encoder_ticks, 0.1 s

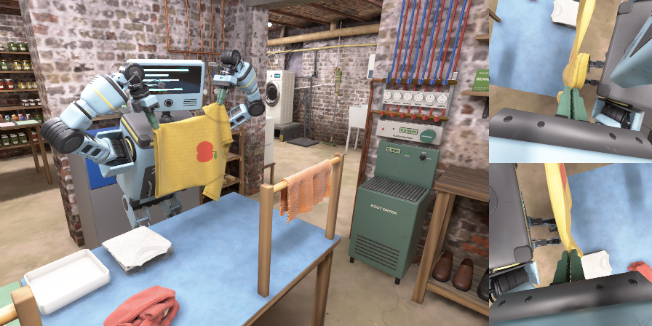R joints 151 44 -63 107 138 -106 -8, 324 -163 1263, -1 33 -94, 100 5 0, 4. L joints 154 39 -57 95 138 -114 -1, 319 167 1327, 1 -35 -94, -100 -4 1, 3. Torso joints 385. Base. Camera 1345 -670 1478, -68 66 -32, 70 72 1
3763,2552,1335,3261,3613,837,1957,4,3804,2487,1398,3129,3621,747,2034,3,385,0,0,2048

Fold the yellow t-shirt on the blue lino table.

3749,2556,1330,3291,3604,843,1963,0,3791,2496,1396,3169,3618,753,2043,1,385,0,0,2048
